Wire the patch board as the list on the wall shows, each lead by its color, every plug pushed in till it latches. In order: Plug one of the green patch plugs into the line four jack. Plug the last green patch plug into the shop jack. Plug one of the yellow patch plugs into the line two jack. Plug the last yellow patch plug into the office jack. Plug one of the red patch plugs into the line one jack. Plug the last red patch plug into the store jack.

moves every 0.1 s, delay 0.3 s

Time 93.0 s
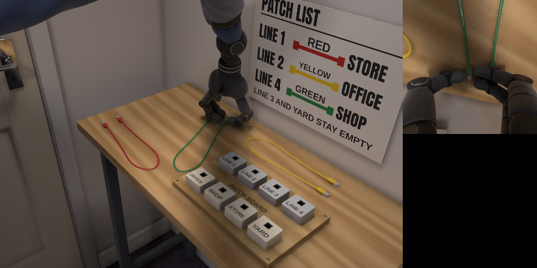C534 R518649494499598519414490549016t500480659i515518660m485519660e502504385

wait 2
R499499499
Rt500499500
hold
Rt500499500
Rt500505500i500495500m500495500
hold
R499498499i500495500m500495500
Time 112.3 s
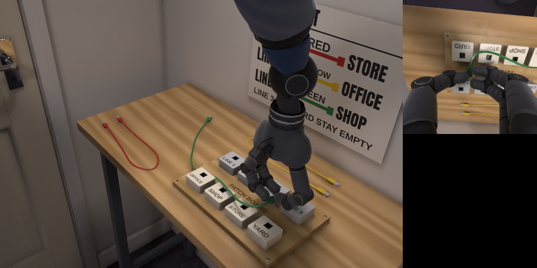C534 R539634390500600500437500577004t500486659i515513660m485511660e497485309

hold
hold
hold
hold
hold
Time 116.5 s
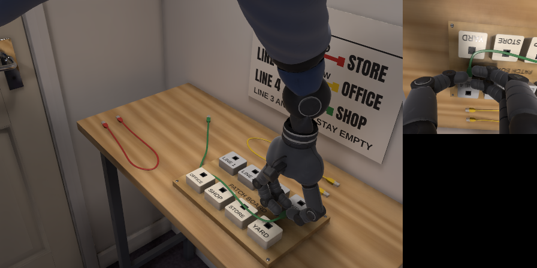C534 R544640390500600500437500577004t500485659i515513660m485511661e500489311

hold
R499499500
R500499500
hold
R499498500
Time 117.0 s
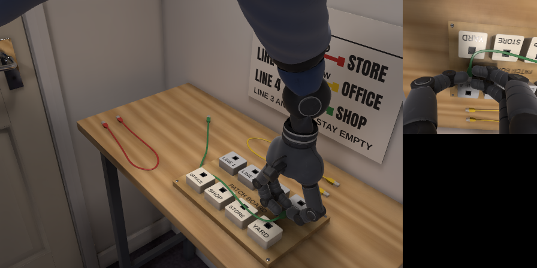C534 R544640390500600500437500577004t500486659i515513660m485511661e500490311

R499497500
R500496500
R501495500
R501494501
R502493502
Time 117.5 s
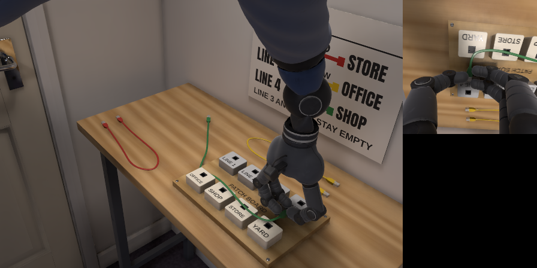C534 R544639390500600500437500577004t500486659i515513660m485512661e500490311

R502493502
R502494502i500494497m500495497
R502495501
R502495501
R502495502
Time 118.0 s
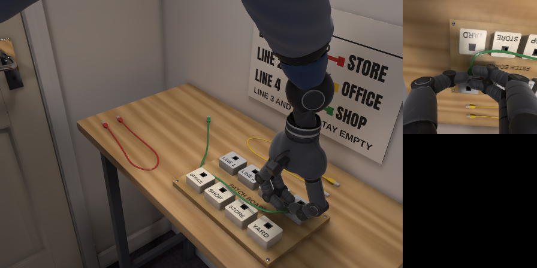C534 R545637391500600500437500577002t500486658i515513660m485509659e500489311

R501496501
R499497500
hold
hold
hold
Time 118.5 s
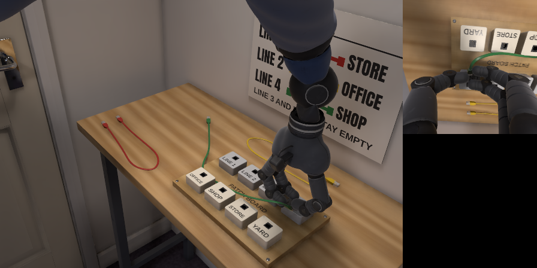C534 R547635392500600500437500577001t500486658i515514660m485507658e500488312

hold
hold
hold
hold
R497498498500501500500
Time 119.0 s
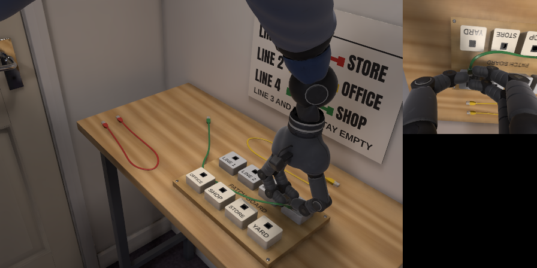C534 R546635392500600500437500577001t500486658i515514660m485507658e499488312

R496498497500503500500
R495499496500505500500
R496501497500506500500
R498503498500506500500
R499504499500505500500
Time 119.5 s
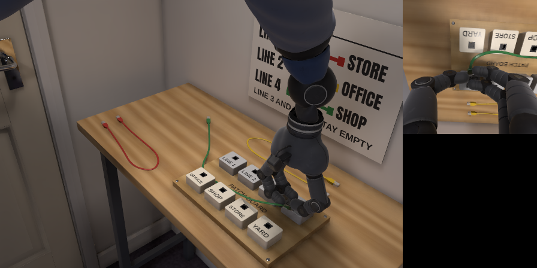C534 R545635391500600500440500580001t500486658i515514660m485507658e499488310

R499504499500504500500
R499502500500503500500
R499500500500502500500
Rt500505497i500492496
hold
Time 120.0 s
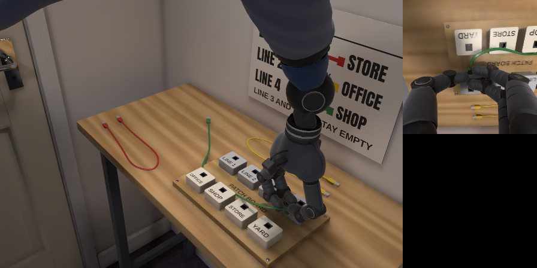C534 R545638390500600500447500585001t500486658i515514660m485507658e500491310

hold
hold
hold
hold
hold
hold
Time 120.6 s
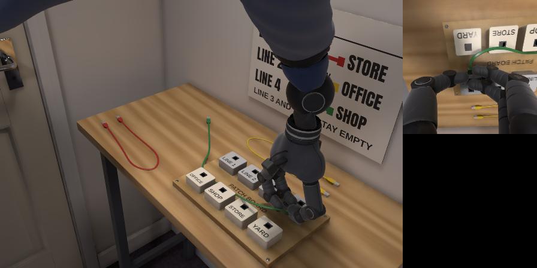C534 R545638391499600500448500585001t500486658i515513660m485507658e500491310

hold
R500498500
hold
R500498500
R501496501
R502495502
R502495502
R502496501
R502496501
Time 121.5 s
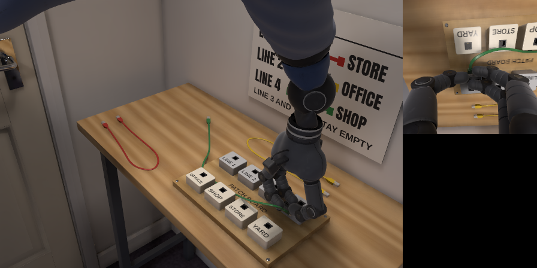C534 R546637391499600500448500585001t500486658i515513660m485507658e501491311

R502496501
R501497501
R500498501
R500498501
hold
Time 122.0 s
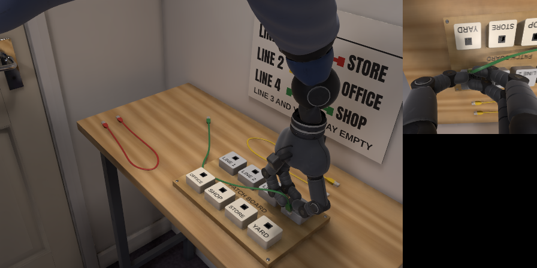C534 R548636392499600500448500585001t500486658i515513660m485507658e501491311

hold
hold
hold
Ri500491495m500499499
hold
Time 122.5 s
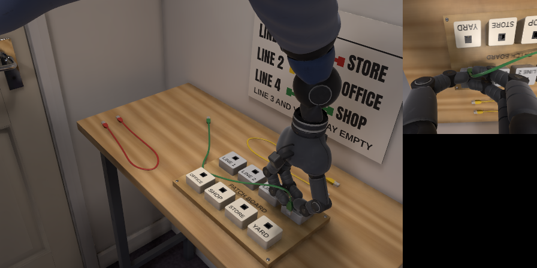C534 R548636393499600500448500585001t500486658i515513660m485507658e501491312

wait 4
R498495499t500507496i500490494m500499500
R499492499t500511494i500486492m500495498
R500490500501500499500t500513492i500485491m500494497
R502490501502500500500
R505493502505500501500t500513492i500483490m500496498
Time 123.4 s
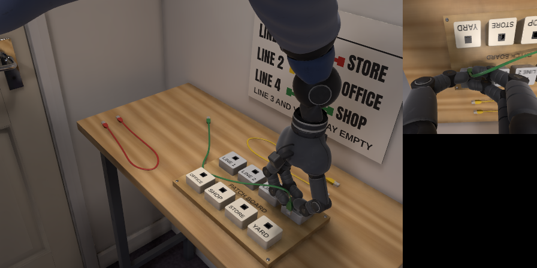C534 R548635393500600500448500585001t500486659i515513660m485506657e500491311

R507496503508501501500m500497499
R507497502509501501500
R506497502510501501500
R505498502510501500500
R506499502509501500500
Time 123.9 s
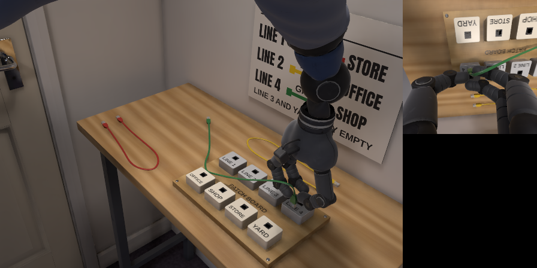C534 R551632394499600509449492585000t500487659i515514660m485501656e499491306

R505499502507500501500
R504499502505500501500
R501499501
hold
R498498499501500499500
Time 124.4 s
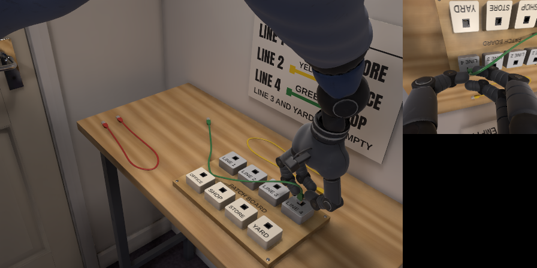C534 R554632396497597523450478584000t500487659i515514660m485501656e498493298

hold
hold
hold
hold
hold
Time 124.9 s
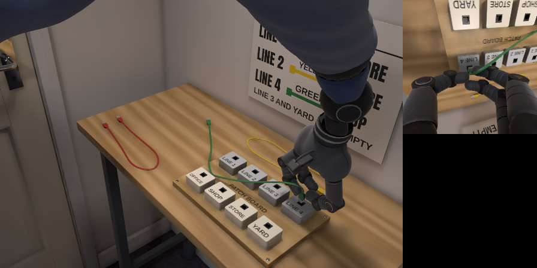C534 R555633396498597525450477583000t500487659i515514660m485501656e497493297

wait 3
R499499500
R499500500
R499501500
hold
R500499500
Rt500514492i500482489
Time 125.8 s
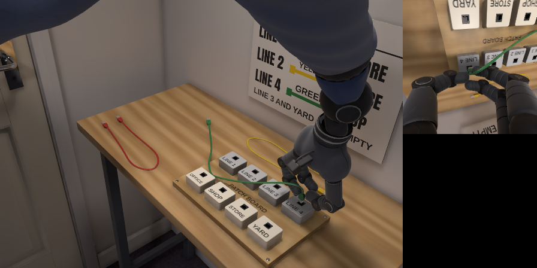C534 R555633396498597525450477583000t500487659i515514660m485501656e498493298

R499499500
hold
R499500499
hold
R499499500
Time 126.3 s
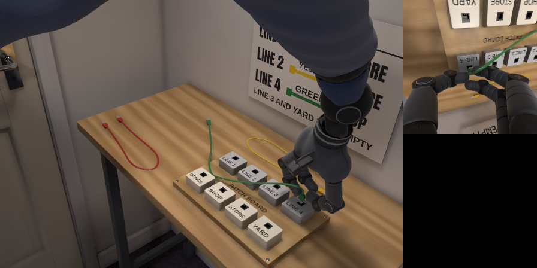C534 R555634397498597525450477583000t500488660i515514660m485501656e498494298

R499499501
R499498499
hold
hold
hold
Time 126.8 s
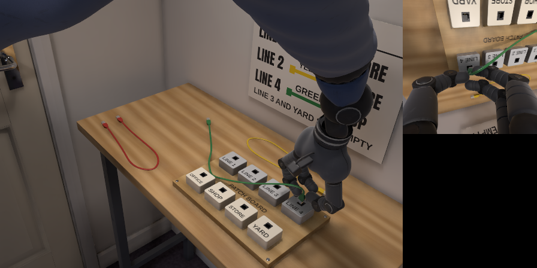C534 R555634397498597525450477583000t500488660i515514660m485501656e498494298

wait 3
R499498499500499500500
R499498499499498499500
R499498499498499498500
R499498498497501497500
R498498499494502495500
R497498501492503494500
